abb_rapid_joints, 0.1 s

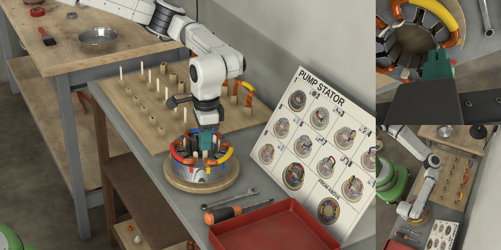R joints 14 64 86 85 -64 -92 -76, 570 -437 125, 0 1 -100, -37 -93 -1, 2. Torso joints 535. Base. Camera -132 -1470 1007, 44 71 -55, 84 -54 -1
MoveAbsJ [14.0,64.0,85.7,85.3,-63.8,-92.3,-76.2], vmax, fine, tool0;
g_MoveTo 1.8;
Set_torso [534.7];
Set_base [0.0,0.0,0.0];

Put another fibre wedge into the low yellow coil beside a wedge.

MoveAbsJ [14.0,62.9,87.2,83.8,-62.8,-90.0,-75.4], vmax, fine, tool0;
g_MoveTo 0.0;
